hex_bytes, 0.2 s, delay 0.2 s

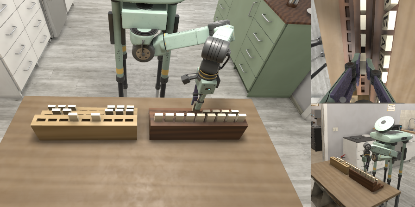R 205 598 551, 0 100 0, 5 0 -100, 11. Base. Camera 742, 5 74 67, 100 -7 0

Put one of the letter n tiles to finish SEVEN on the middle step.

8057FD82A800800800FF1800800800
